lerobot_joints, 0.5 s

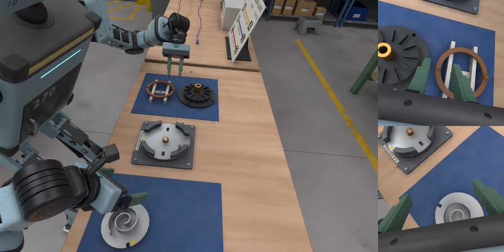R joints 83 69 -43 122 -80 69 -25, 469 -233 121, 22 61 -76, 94 -33 0, 100. L joints 38 54 14 121 -81 97 -45, 407 320 89, 14 -65 -75, -98 -21 0, 34. Torso joints 343. Camera 666 -481 606, -16 70 -70, 96 27 6
{"right_j1.pos": 83.0, "right_j2.pos": 68.6, "right_j3.pos": -43.1, "right_j4.pos": 121.6, "right_j5.pos": -79.8, "right_j6.pos": 68.6, "right_j7.pos": -25.1, "right_grip.pos": 91, "left_j1.pos": 37.6, "left_j2.pos": 53.7, "left_j3.pos": 13.7, "left_j4.pos": 121.3, "left_j5.pos": -80.9, "left_j6.pos": 96.6, "left_j7.pos": -44.6, "left_grip.pos": 31, "t1.pos": 342.7}

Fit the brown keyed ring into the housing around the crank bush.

{"right_j1.pos": 78.2, "right_j2.pos": 75.3, "right_j3.pos": -43.6, "right_j4.pos": 113.1, "right_j5.pos": -70.7, "right_j6.pos": 70.4, "right_j7.pos": -46.4, "right_grip.pos": 91, "left_j1.pos": 37.7, "left_j2.pos": 52.9, "left_j3.pos": 13.9, "left_j4.pos": 121.2, "left_j5.pos": -81.3, "left_j6.pos": 97.3, "left_j7.pos": -44.5, "left_grip.pos": 31, "t1.pos": 343.6}
